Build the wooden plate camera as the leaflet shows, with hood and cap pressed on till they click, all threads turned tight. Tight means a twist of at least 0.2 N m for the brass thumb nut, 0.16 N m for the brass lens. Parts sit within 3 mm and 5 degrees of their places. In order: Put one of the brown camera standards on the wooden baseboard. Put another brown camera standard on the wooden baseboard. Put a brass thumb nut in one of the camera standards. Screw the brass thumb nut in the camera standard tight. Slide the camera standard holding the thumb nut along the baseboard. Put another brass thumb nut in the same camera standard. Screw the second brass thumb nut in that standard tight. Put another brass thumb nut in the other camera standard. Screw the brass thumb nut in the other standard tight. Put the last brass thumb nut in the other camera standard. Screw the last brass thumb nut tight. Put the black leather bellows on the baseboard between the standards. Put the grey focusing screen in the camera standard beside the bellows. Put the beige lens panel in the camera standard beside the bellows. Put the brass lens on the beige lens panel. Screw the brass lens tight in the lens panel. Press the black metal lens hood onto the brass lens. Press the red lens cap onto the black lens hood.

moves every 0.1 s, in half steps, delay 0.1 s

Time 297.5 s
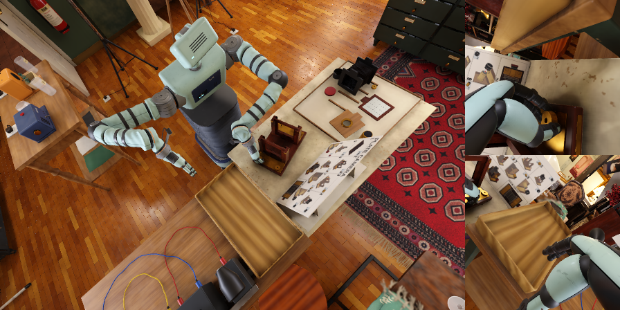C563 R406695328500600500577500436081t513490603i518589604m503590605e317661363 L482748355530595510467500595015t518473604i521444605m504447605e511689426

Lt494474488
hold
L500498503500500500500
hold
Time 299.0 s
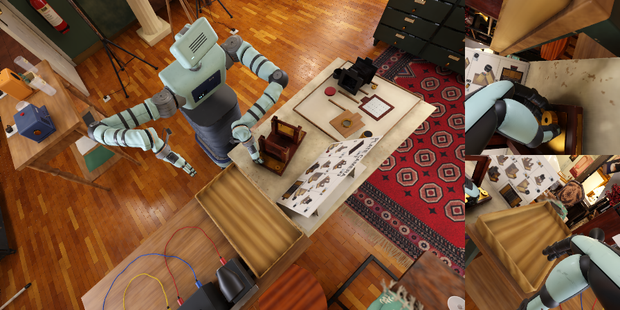C563 R406695328500600500577500436081t513490603i518589604m503590605e317661363 L482748355530595510468500595018t516475604i522444605m504445606e511689426

Lt499502500i500498500m500498500
Lt499505500i500495500m500495500
Lt497507500i499495500m501495499
Lt497505500i498498500
Lt498502500i498501500m501499500
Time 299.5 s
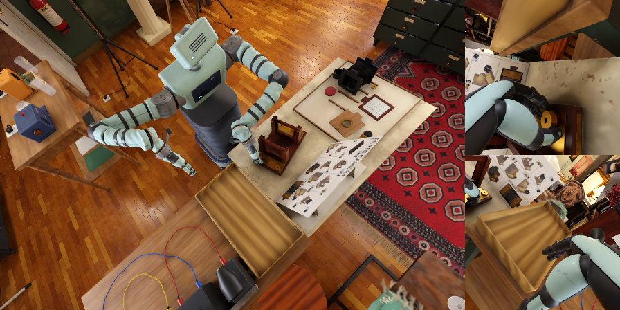C563 R406695328500600500577500436081t513490603i518589604m503590605e317661363 L482748355530595510469500595028t515480604i522439605m504440606e512689427

Lm501500500
Lt499500500
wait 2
L499498502500488500500
L498500499500474500500
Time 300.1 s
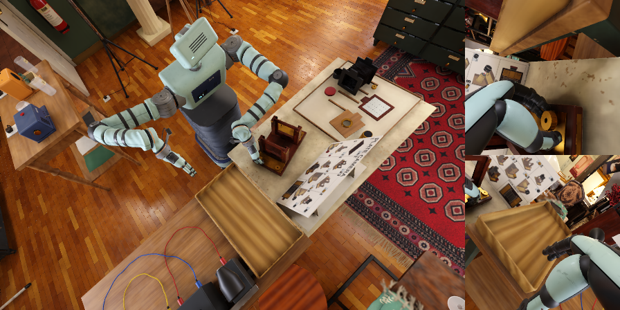C563 R406695328500600500577500436081t513490603i518589604m503590605e317661363 L482748355530595510469500595030t513482604i520439605m505439605e512689427

L498498499500468500500
L500496500500466500500
L502498501498464499500
L502498504498464499500
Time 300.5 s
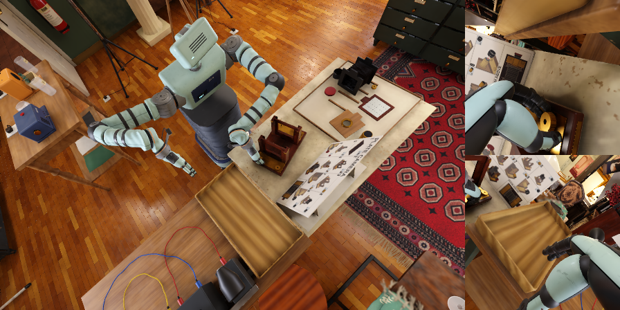C563 R406695328500600500577500436081t513490603i518589604m503590605e317661363 L481748354526595517448500585030t513482604i520439605m505439605e506688422

L502498504500468500500
L502500501500472500500
L503500502500484500500
hold
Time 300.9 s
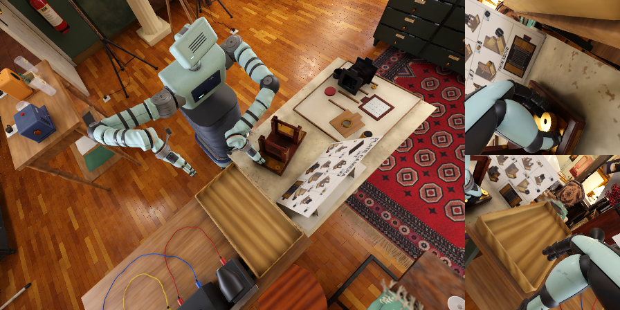C563 R406695328500600500577500436081t513490603i518589604m503590605e317661363 L481748354522595522429500570030t513482604i520440605m505439605e501687419

Li500499500
hold
Lt500498500i500502500m500503500
Lt500492500i500504500m500505500
Lt500491500m500505500
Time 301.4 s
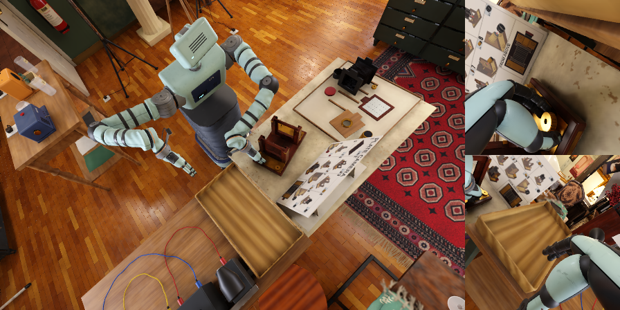C563 R406695328500600500577500436081t513490603i518589604m503590605e317661363 L481748354522595522427500569028t513481604i520441605m505441605e500687418

Lt500496500i500505500m500505500
Lt500502500i500505500m500505500
Lt500502500i500505500m500500499
Lt501492498i500503499m500504498
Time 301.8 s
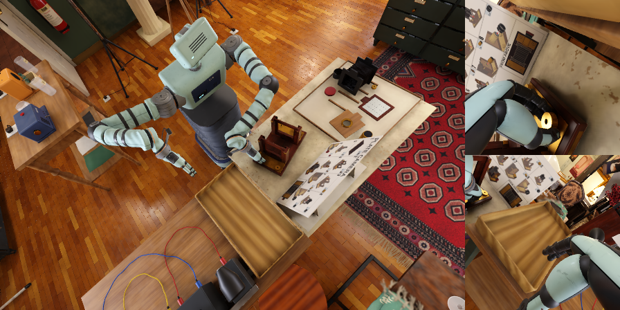C563 R406695328500600500577500436081t513490603i518589604m503590605e317661363 L482748354522595522427501568021t513478605i520443606m505444606e500687418

Lt502475491i499511496m499512495
Lt505462481i497519492m499519491
Lt506461479i497521492m499520490
Lt506462479i497520492m499520490
hold
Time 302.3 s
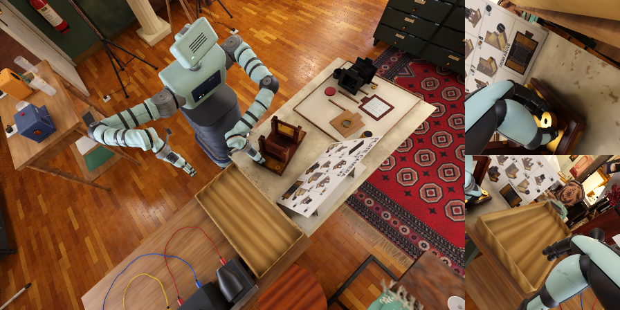C563 R406695328500600500577500436081t513490603i518589604m503590605e317661363 L482748354522595522427501569017t512475604i519445605m505446605e500687418

Lt506463480m501517491
Lt506466482i498519492m503514492
Lt505468484i499517494m504512494
Lt505470486i499515495m504511495
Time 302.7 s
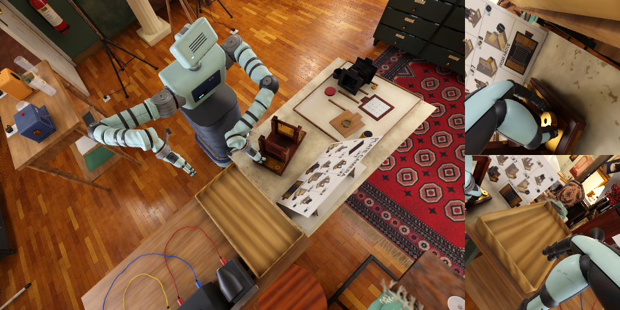C563 R406695328500600500577500436081t513490603i518589604m503590605e317661363 L482748354522595522427500569014t512474604i519445605m500450604e500687418

Lt503472487m501511494
Lt502474489i497513496m501510495
Lt502475490m501509495
Lt502476490i497512496
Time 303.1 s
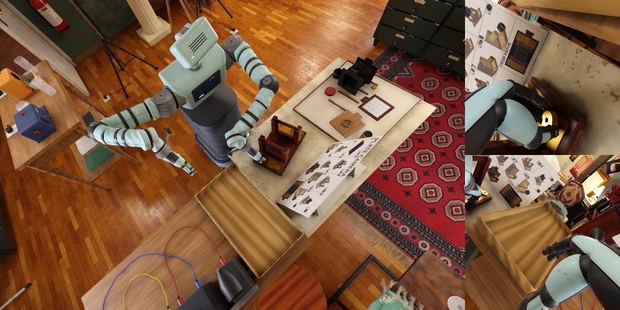C563 R406695328500600500577500436081t513490603i518589604m503590605e317661363 L482748355522595522427501568015t513475604i521445605m504449604e500687418

Lt502477491i497513496m501509496
L497500500500508500500
L496500502500514500500t502474489i498515495m500511495
L496498502502522501500t502473488
L496498502502526501500t502473488i498516494m500512494
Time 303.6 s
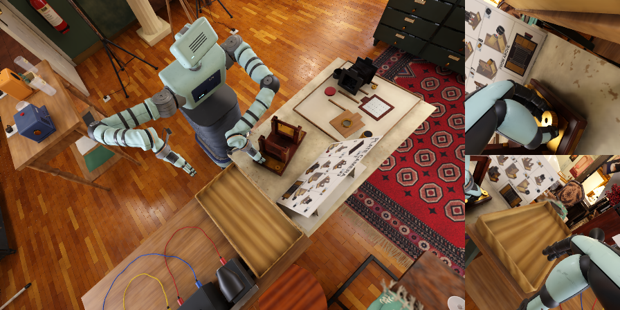C563 R406695328500600500577500436081t513490603i518589604m503590605e317661363 L482748355523595521429501571016t513475604i519445605m505447605e502688419

L496500502500528500500t502472487
L494500501500530500500i498517494
L494498501502530501500t501471487
L494498501502528501500i498518494m500512494
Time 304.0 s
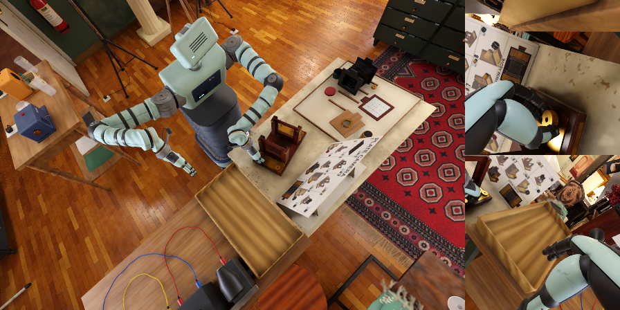C563 R406695328500600500577500436081t513490603i518589604m503590605e317661363 L482748355526595517443501582015t514474604i519444605m504449605e506689422

L494500501499526502500
L496500502499524502500
L496498502500516500500
Lt498472487i499517494m501513493
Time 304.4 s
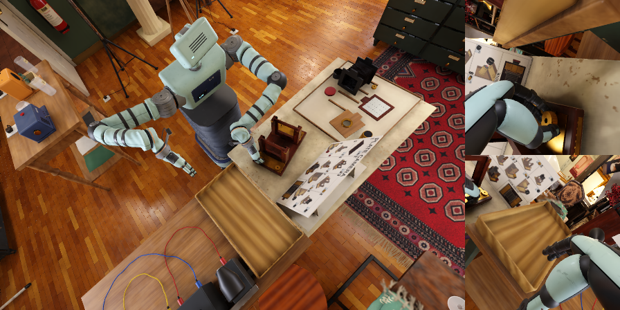C563 R406695328500600500577500436081t513490603i518589604m503590605e317661363 L482748355529595512460500592016t515474604i519445605m504448605e510690425

hold
hold
L499496502500500500500t497472487i498516494
hold
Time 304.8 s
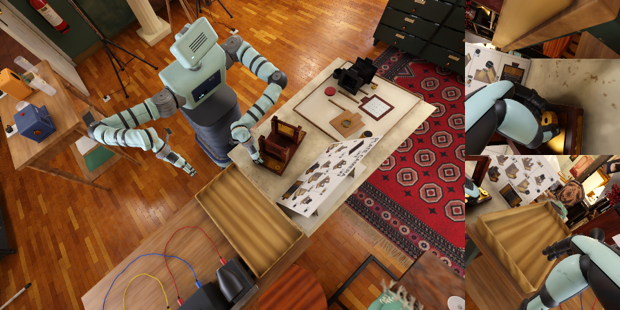C563 R406695328500600500577500436081t513490603i518589604m503590605e317661363 L482748355529595511463500593016t516474604i520445605m504448605e510690426

L499498502
Lt496472487
L500496503500500500500
hold
hold
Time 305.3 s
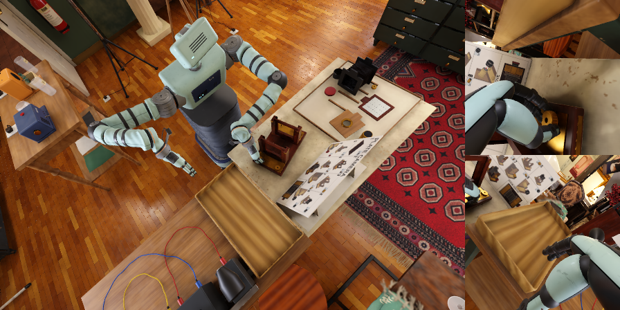C563 R406695328500600500577500436081t513490603i518589604m503590605e317661363 L482748355529595512462500593015t515474604i521445605m504448605e510690426

Lt495472487
Lt497480493i498511497m500509496
Lt498494498i499503499m500503499
Lt500501500i500499500m500499500
Lt500501500i500499500m500499500
Lt500502500i500499500m500498500
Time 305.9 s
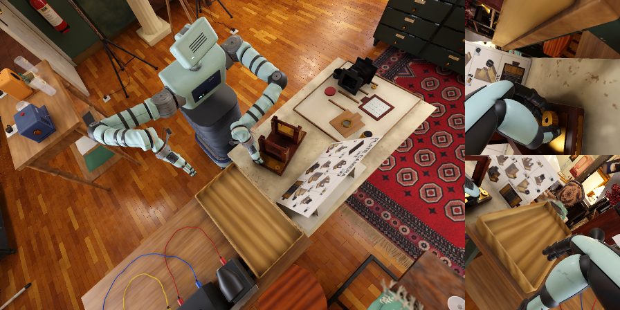C563 R406695328500600500577500436081t513490603i518589604m503590605e317661363 L482748355529595512462500593018t516476604i521443605m504447605e510690426

Lt499502500i500498500m500498500
Lt499505500i500495500m500494500
Lt498505500m501494499
Lt498504500i499498500m501496500
Li499501500
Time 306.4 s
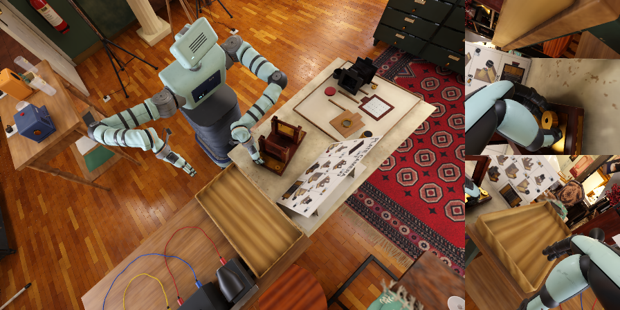C563 R406695328500600500577500436081t513490603i518589604m503590605e317661363 L482748355529595512463500593028t515480604i521439605m504441605e510690426

Lt498500500
hold
hold
L499498502500490500500
L497500500500478500500
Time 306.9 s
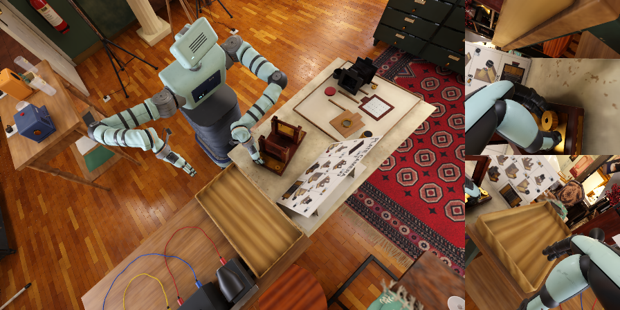C563 R406695328500600500577500436081t513490603i518589604m503590605e317661363 L482748355529595512462500592030t513482604i520440605m505439606e510690426

L496500499500472500500
L499498502500470500500
L502498501500468500500
L502498501500468500500
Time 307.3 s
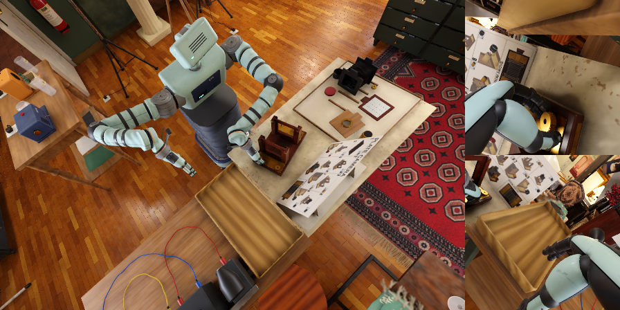C563 R406695328500600500577500436081t513490603i518589604m503590605e317661363 L481748354526595517445500584030t513482604i520440605m505439606e506689422

L503498502500470500500i500499500
L503500502500476500500
L502500504500486500500
hold
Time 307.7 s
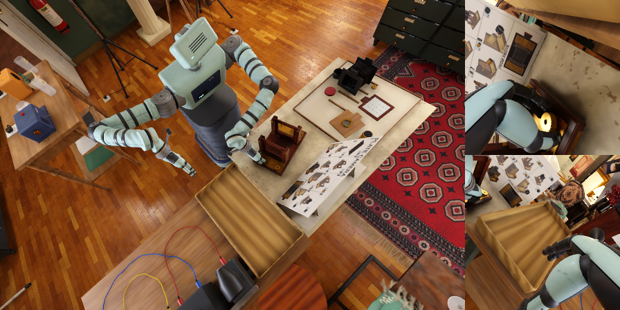C563 R406695328500600500577500436081t513490603i518589604m503590605e317661363 L481748354521595523427500569029t513482604i520440605m505439606e501688419

hold
Lt500498501i500501501m500503500
L502500504500500500500t500493501i500507501m500505500
Lt500496500i500504500m501506500
Lt500494500i500507500m501506500
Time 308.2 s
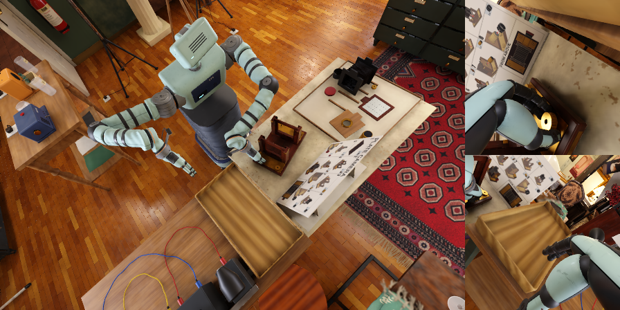C563 R406695328500600500577500436081t513490603i518589604m503590605e317661363 L481748354521595522427501568024t513478605i520442606m505443606e500688418

Lt500498499i500504499m500501499
Lt501482494i499510497m499507496
Lt504468486i497517494m499514493
Lt505460478i497521491m499519490
Lt506461478i497521492
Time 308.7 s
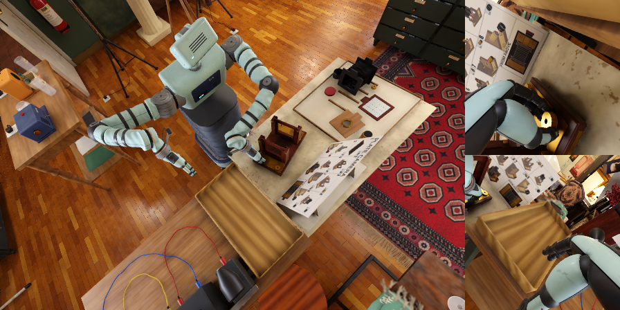C563 R406695328500600500577500436081t513490603i518589604m503590605e317661363 L482748354521595522427501568017t512475604i520445605m505445605e500688418

Lm499519491
L499500502t507463479m499517491
Lt506465481i496519492m499516492
Lt505468484i496518494m500514494
